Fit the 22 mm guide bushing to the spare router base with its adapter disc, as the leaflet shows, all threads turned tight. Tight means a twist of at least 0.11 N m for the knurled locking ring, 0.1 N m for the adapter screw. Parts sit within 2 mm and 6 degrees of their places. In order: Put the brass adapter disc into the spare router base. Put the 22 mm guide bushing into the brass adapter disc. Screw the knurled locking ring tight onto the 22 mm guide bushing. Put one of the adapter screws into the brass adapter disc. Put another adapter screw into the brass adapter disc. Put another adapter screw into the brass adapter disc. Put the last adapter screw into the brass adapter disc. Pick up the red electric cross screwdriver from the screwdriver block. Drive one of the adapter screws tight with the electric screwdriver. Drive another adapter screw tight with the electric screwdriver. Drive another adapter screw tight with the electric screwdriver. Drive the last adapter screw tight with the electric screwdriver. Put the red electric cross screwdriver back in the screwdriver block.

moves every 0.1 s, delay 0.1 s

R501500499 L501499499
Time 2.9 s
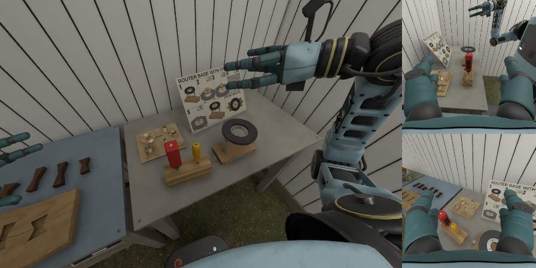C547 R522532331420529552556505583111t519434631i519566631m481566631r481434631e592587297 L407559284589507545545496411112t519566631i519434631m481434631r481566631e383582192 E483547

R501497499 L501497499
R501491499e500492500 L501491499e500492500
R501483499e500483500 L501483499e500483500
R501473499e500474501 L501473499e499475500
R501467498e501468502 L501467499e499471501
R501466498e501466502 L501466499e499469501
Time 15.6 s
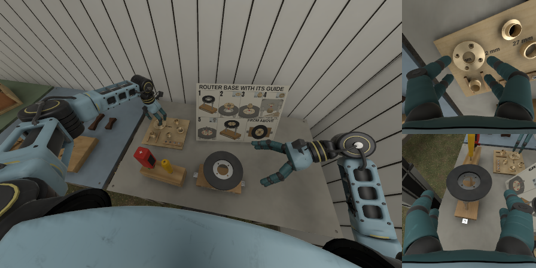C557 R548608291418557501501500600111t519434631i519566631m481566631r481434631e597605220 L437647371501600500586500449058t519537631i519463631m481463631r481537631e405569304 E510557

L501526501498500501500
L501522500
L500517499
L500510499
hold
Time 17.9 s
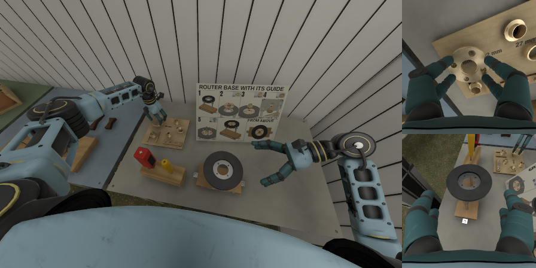C557 R548608291418557501501500600111t519434631i519566631m481566631r481434631e597605219 L437648371500600499586500449049t519532631i519467631m481468631r481532631e407570305 E510557

hold
hold
L506491493
L513483487
L523475477
L532472468
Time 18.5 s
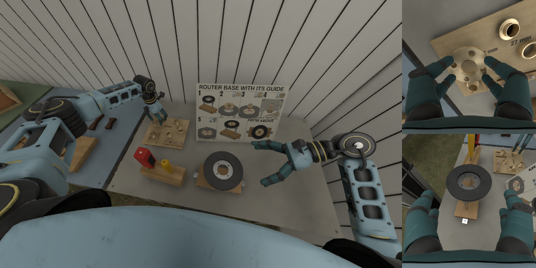C557 R548608291418557501500500600111t519434631i519566631m481566631r481434631e597605219 L440644368500600499586500449049t519532631i519467631m481468631r481532631e404568304 E510557

L540470460500501501500
L545468455
L549467452500500501500
L549467451500500501500
L550467450e505491506
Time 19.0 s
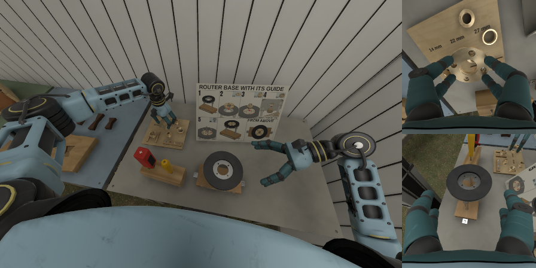C557 R548608291418557500500500600111t519434631i519566631m481566631r481434631e597605220 L457632352498600500586501449049t519532631i519467631m481468631r481532631e400565302 E510557

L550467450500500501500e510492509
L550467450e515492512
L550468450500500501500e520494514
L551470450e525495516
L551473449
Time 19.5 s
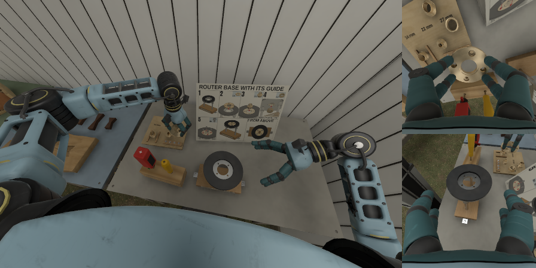C557 R548608291418557501500500600111t519434631i519566631m481566631r481434631e597605220 L476620333497600501586503449049t519532631i519467631m481468631r481532631e406562306 E510557

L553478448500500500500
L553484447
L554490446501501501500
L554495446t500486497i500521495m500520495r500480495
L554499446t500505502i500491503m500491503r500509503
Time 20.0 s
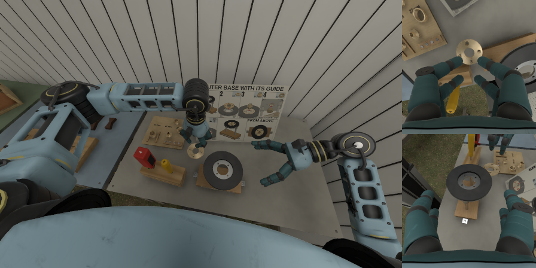C557 R548608291418557501500500600111t519434631i519566631m481566631r481434631e597605220 L497614313496600502586505449016t519519628i519487627m481487627r481513627e423562313 E510557

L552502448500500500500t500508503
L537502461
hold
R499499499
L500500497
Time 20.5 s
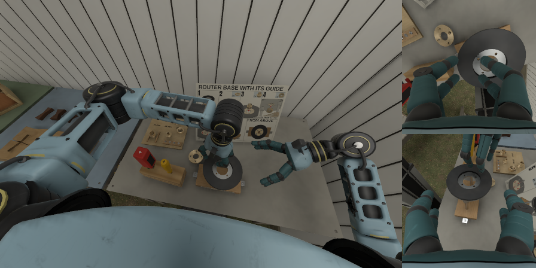C557 R548608292418557501501500600111t519434631i519566631m481566631r481434631e596605220 L510615300495600502586505449036t519526631i519474631m481474631r481526631e438564315 E510557

hold
hold
L493500506500493499500t500502500i500498500m500498500r500502500
L485500514500485499500t500511500i500489500m500489500r500511500
L474501524500479499500
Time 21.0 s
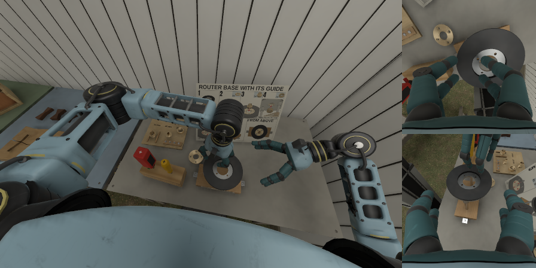C557 R548608292418557501501500600111t519434631i519566631m481566631r481434631e597605220 L509615301496600502588504453042t519529631i519471631m481472631r481528631e436564315 E510557

L466503532500477499500
L461508537500476499500
L460515539501476498500
L464528535501475498500
L471540528501476499500
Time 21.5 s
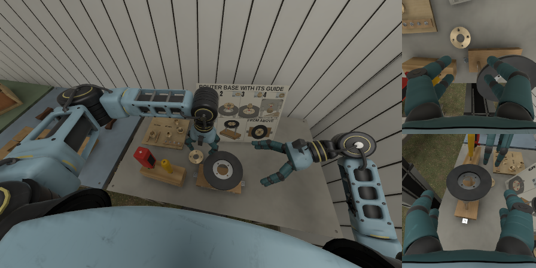C557 R548608291418557501501500600111t519434631i519566631m481566631r481434631e597605220 L496619315498600500599502484058t519537631i519463631m481463631r481537631e421565312 E510557

L480552518500476499500
L489557509500476499500
L495557503501476499500
L498551500501477499500
L499541498501483499500
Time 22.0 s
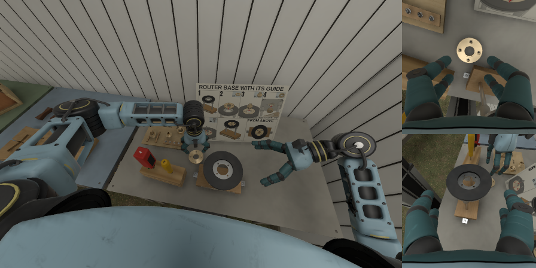C557 R548608291418557501501500600111t519434631i519566631m481566631r481434631e597605220 L491640320499600500599501516058t519537631i519463631m481463631r481537631e417574308 E510557

L499531498
L499519498
hold
L500503499
hold
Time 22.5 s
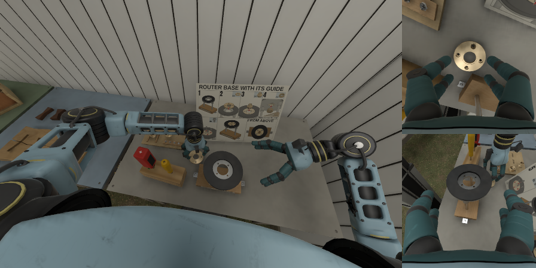C557 R548608291418557501501500600111t519434631i519566631m481566631r481434631e597605220 L491648320500600500597500525058t519537631i519463631m481463631r481537631e417578307 E510557

hold
L500509500
L500519500
L500525500500500499500
L500526500
L500522499
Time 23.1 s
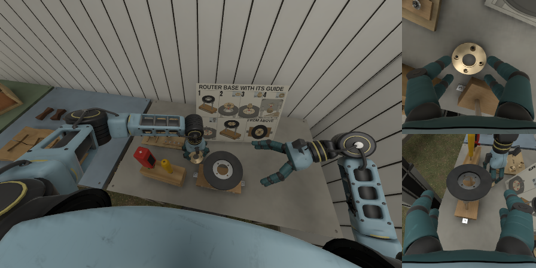C557 R548608291418557501501500600111t519434631i519566631m481566631r481434631e597605220 L491653320500600500597500525058t519537631i519463631m481463631r481537631e418580306 E510557

L499517499
L499510499
hold
hold
hold
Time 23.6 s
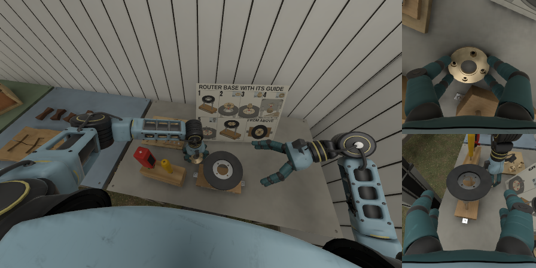C557 R548608292418557501501500600111t519434631i519566631m481566631r481434631e597605220 L491659320500600500597500525058t519537631i519463631m481463631r481537631e419582305 E510557

Lt500494500i500506500m500506500r500494500
Lt500497500i500504500m500504500r500496500
Lt500492499i500512499m500512499r500488499
Lt500487497i500520496m500520496r500480496
Lt500486497i500522495m500522495r500478495
L499500499r500479495
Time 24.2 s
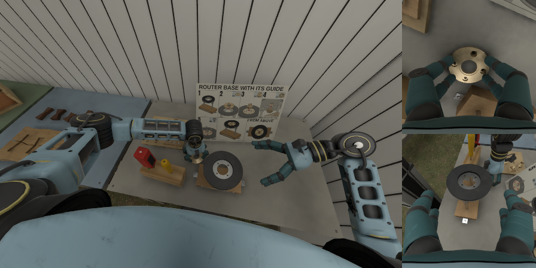C557 R548608292418557501501500600111t519434631i519566631m481566631r481434631e597605220 L491658320500600500597500525049t519533631i519468631m481468631r481532631e419582306 E510557

L499497499
L499492499
L500485499
L500478499
L500475499
L499479499
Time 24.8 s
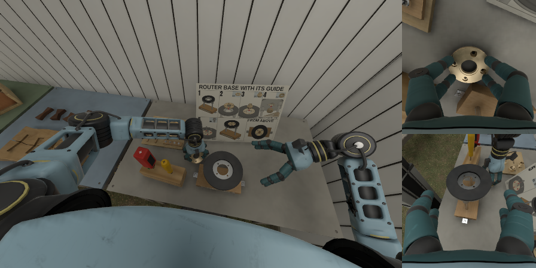C557 R548608291418557501501500600111t519434631i519566631m481566631r481434631e597605220 L491654320501600500597499525049t519533631i519468631m481468631r481532631e418580306 E510557

hold
L499494499
hold
hold
hold
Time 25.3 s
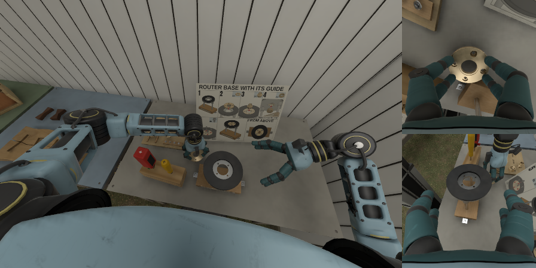C557 R548608291418557501501500600111t519434631i519566631m481566631r481434631e597605220 L491650320500600500597500525049t519533631i519468631m481468631r481532631e417579306 E510557

L500488499
L500476500500500501500
L499461500
L499450499500500502500
L500441498
L502436497499500502500
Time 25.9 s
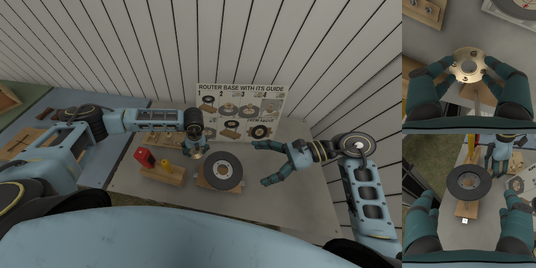C557 R548608291418557501501500600111t519434631i519566631m481566631r481434631e597605220 L491639320499600500597501525049t519533631i519468631m481468631r481532631e416574308 E510557

L509436490
L518442480
L530456468499500502500
L539471459
L545485453
